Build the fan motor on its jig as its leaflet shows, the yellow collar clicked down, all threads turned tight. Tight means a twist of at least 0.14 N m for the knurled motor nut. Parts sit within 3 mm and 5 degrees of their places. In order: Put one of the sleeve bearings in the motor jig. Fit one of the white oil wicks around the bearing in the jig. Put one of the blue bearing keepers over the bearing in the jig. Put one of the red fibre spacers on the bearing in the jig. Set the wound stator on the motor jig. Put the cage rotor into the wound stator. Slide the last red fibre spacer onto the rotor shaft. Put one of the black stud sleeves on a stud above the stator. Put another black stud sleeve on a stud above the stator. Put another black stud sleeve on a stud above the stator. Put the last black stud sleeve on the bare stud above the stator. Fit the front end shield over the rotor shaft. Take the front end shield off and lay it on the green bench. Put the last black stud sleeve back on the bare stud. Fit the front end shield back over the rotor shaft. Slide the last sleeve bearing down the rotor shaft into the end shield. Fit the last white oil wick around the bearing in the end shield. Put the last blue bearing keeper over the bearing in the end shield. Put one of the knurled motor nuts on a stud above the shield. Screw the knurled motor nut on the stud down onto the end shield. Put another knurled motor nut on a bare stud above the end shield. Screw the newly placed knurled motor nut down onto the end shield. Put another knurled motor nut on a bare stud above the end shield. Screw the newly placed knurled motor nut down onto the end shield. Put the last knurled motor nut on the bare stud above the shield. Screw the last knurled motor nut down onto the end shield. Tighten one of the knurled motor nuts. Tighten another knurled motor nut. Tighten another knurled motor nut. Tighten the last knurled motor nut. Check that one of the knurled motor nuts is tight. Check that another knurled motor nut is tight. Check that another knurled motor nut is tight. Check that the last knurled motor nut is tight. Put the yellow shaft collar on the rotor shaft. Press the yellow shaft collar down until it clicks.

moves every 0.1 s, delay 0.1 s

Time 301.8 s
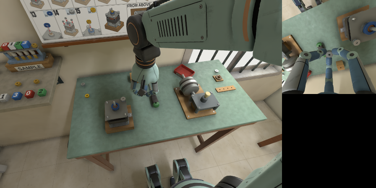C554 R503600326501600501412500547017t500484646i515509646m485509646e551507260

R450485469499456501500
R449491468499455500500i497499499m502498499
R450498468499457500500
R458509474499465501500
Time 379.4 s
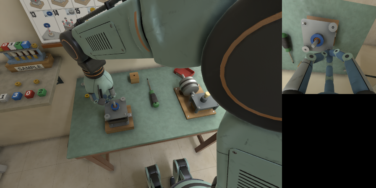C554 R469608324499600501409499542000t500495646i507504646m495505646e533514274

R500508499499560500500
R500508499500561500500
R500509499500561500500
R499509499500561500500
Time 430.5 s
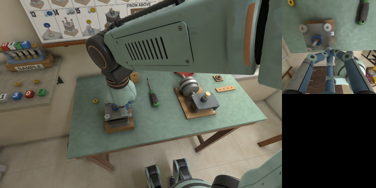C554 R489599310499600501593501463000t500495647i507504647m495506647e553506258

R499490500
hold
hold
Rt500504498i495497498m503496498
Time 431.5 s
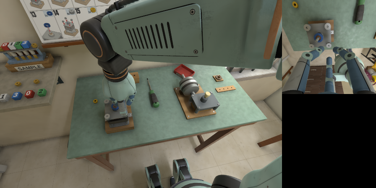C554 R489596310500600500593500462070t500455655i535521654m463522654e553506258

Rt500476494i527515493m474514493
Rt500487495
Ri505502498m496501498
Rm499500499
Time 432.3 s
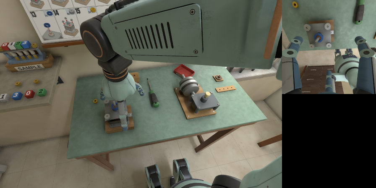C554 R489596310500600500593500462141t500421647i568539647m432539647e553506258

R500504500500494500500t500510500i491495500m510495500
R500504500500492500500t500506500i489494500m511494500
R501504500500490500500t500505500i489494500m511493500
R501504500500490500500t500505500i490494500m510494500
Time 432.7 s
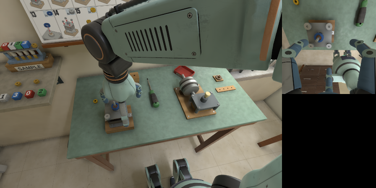C554 R489598310500600500596500471112t500434647i555532647m446532647e553506258

R500504500500490500500t500506500i490494500m511494500
R500504500500490500500t500507500i489494500m511494500
R500503500500490500500t500508500i490494499m511494498
R500503500500490500500t500509500i490494495m510494493
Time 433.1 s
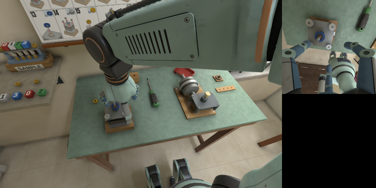C554 R489599310500600500599500486088t500441647i543525647m458524646e552507258

R500503500500490500500t500509500i490494491m510494490
R500503500500490500500t500509499i488493487m511494488
R500503500500490500500t500511496i490494490m510494492
R500503500500489500500t500512492i491495495m509494496
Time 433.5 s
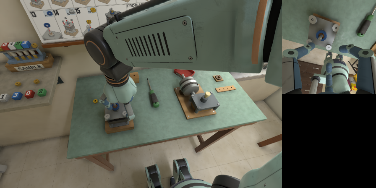C554 R489600310500600500600500502060t500452646i529516636m472516635e552507259

R500503500500490500500t500512490i491495499m508495499
R500503500500490500500t500512490i495497500m505497500
R500503500500490500500t500510493i495497500m504498500
R500503500500490500500t500508496
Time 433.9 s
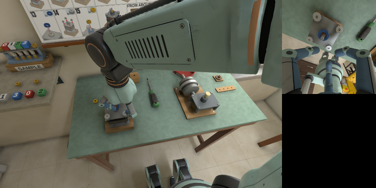C554 R489602310500600500599500517036t500468635i520512633m480511633e552507259

R500503500500490500500t500506499
R500502500500490500500t500505500
R500502500500490500500t500506500
R500503500500490500500t500504499i496498498m503498498
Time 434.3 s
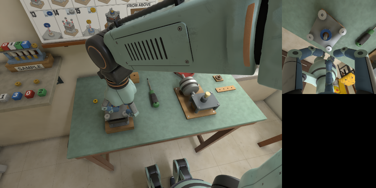C554 R489603310500600500595500532028t500476633i518510633m482510633e551507259

R500503500499490500500t500503500i499500500m501500500
R500503500499490500500t500502498i495497497m505497497
R500503500500490500500t500501500i501501500m499501500
R500503500500490500500
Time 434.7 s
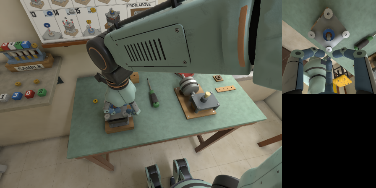C554 R489604310500600500589500546021t500480632i515509632m485509631e551507260

R500503500500490500500
R500503500500490500500
R500503500500490500500
R500504500500490500500m500500501
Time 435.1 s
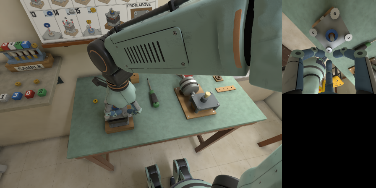C554 R489605310500600500581500559024t500480632i517510632m483510632e550507260

R500504500500490500500
R500505500500491500500
R500505500500493500500
R500505500500496500500
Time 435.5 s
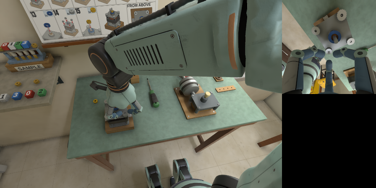C554 R489607310500600500572500570024t500480632i517510632m483510633e550507261

R500504500500498500500
R500504500
R500503500
R500502500
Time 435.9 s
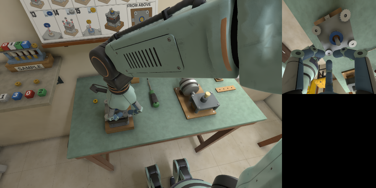C554 R489609310500600500570500572024t500480632i517510632m483510633e549507261

R500501500
hold
hold
R500505500
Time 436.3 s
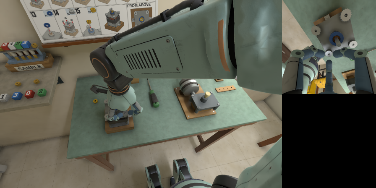C554 R489610310500600500570500572024t500480632i517510632m483510633e549507261

R500510499
R500510499
R500507500
R500504500
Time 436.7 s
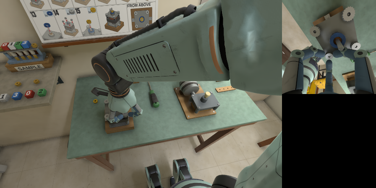C554 R489613310500600500570500572024t500480632i517510632m483510633e548508262

Rt500505501i496498501m504497500
hold
R500500500t500505500i496497500m505497500
Rt500499500i500500499m505497500
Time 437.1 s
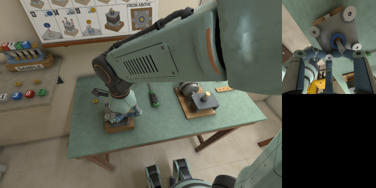C554 R489614310500600500570500572017t500484634i515509633m486508633e548508263

Rt500503497i495496496m505497496
Rt500510492i486491489m513493489
Rt500514491i482490487m516491486
Rt500512492m515492488
Ri484490488
hold
R500499500500501500500
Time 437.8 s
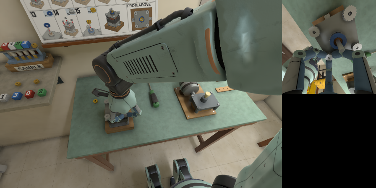C554 R489614310500600500570500572015t500485632i513508632m487507632e548508263

R500499500500510500500
R500499500501520500500
R500499500501524500500
R500499500500524500500
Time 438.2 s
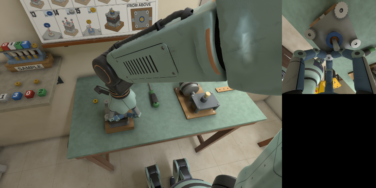C554 R489614310500600500585500553014t500485632i514506632m488508632e548508262

R500499500500523500500t500512492i482492487m514489487
R500499500500522500500t500514491i480492485m516487485
R500499500500520501500t500515489i477492482m517486482
R500499501500517501500t500516488i476491481m518485481
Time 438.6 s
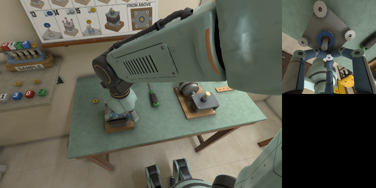C554 R489614310500600500597500523014t500485632i515505632m489509632e548508263

R500499501501510500500
R500499501501504500500i476492481
R500499500500501500500
hold
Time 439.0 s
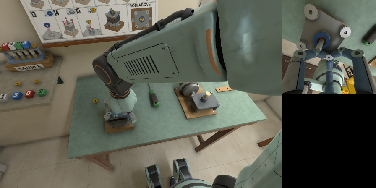C554 R489614310500600500599500514014t500485632i515505632m489509632e548508263

hold
Rt500516489i476493481m518483481
hold
R500498501
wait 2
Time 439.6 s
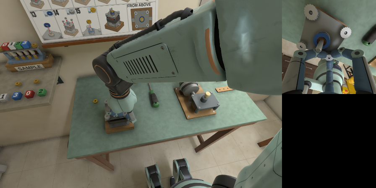C554 R489614310500600500599500514013t500486632i514506632m489508632e548508263

Rt500508495i487495492m510491492
Rt500499500i500499500m501500500
R501498500t500498500i502501500m499501500
Rt500496500i503502500m497502500
Rt500497499i502502499
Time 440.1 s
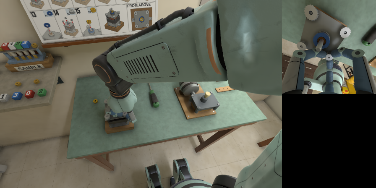C554 R489614310500600500599500514018t500483633i516506633m487510633e548508262

Rm498501499
R500500500m498501500
Ri500501500m498500500
R500500500500490500500t500500501i500502501m498500501
R500500500500472500500
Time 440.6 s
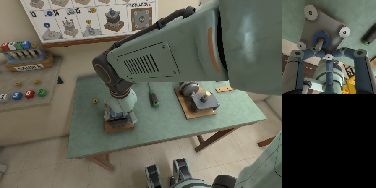C554 R489614310500600500599500516023t500480632i517508632m484511632e548508262

R500500500500462500500
R500500500500460500500m499499500
R500500500500468500500
R500500500500482500500
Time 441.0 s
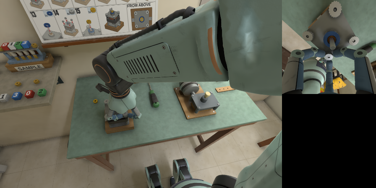C554 R489613310500600500577500564024t500480633i517510633m483510633e548508262

R500500500500493500500t500505500i495498500m504497500
hold
Rt500505500i495498500m505498500
Rt500499500i500500499m505498500
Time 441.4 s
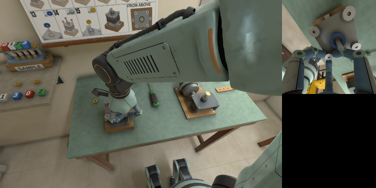C554 R489613310500600501570500572018t500483633i515509633m486508633e548508262

Rt500503497i495496496m505497496
Rt500510493i486491489m513492489
Rt500513491i482490486m516491486
Ri483491487
Ri484491488m515492488
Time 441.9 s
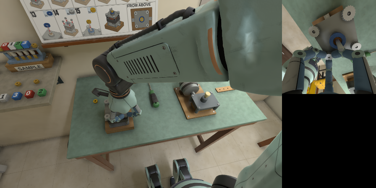C554 R489614310500600500570500572015t500484632i514508632m488507632e548508262

hold
R500500500500503500500
R500500500500510500500
R500499500500516500500t500512492i483490487m516491487
R500500500500517500500t500514490i480490484m517489484
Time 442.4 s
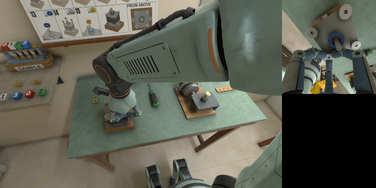C554 R489614310500600500579500562015t500484632i515507632m488508632e548508262

R500500500500516500500t500516489i478489482m519487483
R500500500500515500500t500516488i477489480m519486481
R500500500500513500500
R500500500500512500500i476489480
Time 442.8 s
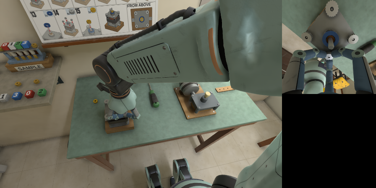C554 R489614310500600500590500544015t500484632i515507632m489508632e548508262

R500500501500511500500
R500500501500510500500
R500500501500509500500
R500500501500509500500
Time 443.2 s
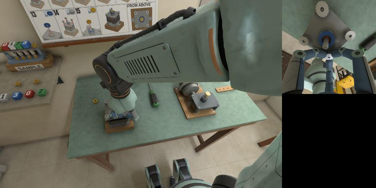C554 R489614310500600500595500530015t500484632i515506632m489508632e548508262

R500500501500508500500
R500500501500508500500i476490480m518485481
R500500501500508500500
R500500501500507500500
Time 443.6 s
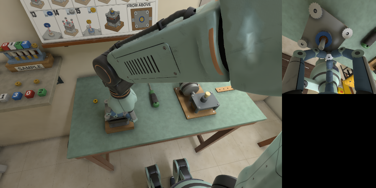C554 R489614310500600501598500519015t500484632i515506632m489508632e548508262

R500500501500506500500
hold
hold
Rt500513491i481492486m515488487
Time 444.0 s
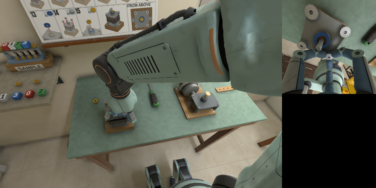C554 R489614310500600501599500514015t500484632i515506632m489508632e548508262

Rt500505497i492497496m505495496
Rt500499500i501500500m499500500
Rt500497500i503502500m497502500
Rt500496500i503502500m497502500
R500500500
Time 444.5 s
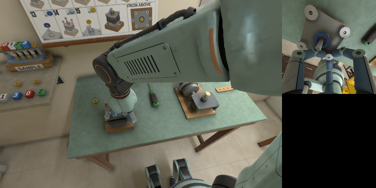C554 R489614310500600501599500514021t500481632i517507632m486510632e548508262

hold
Ri500501500m498500500
Ri500502500m498500500
Rm498500500
Ri500501500
Rm499500500
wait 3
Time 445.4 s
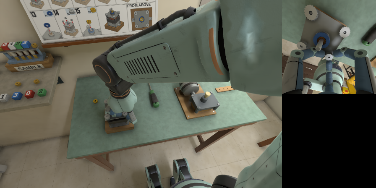C554 R489614310500600501599500514025t500480632i518510633m483510632e548508262

hold
R500501500
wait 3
R500489500
R499478500500499500500
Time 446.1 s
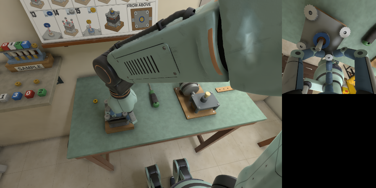C554 R489613310500600500599500514025t500480632i518510633m483510632e549508262

R496475502500492500500
R493477505499482500500
R487482510499469500500
R483487512500458500500
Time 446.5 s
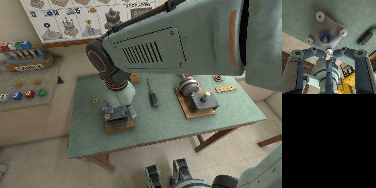C554 R487603311499600500595501532025t500480632i518510633m483510632e549507261

R480493513500454500500
R480498513500453500500
R480503514500452500500
R481507513500453500500
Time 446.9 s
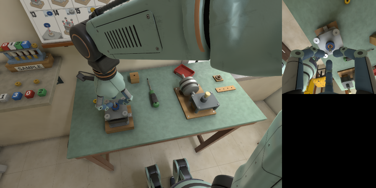C554 R478600317500600500553500585025t500480632i518510633m483510632e542510267

R482512513500453500500
R483516512500454501500
R486518510500464501500
R491518506500476500500
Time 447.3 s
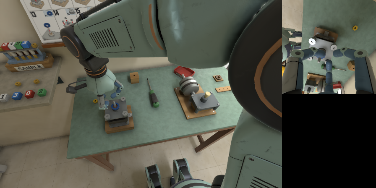C554 R471606322500600500488500599025t500480632i518510633m483510632e534514273

R496511503500488500500
hold
hold
hold
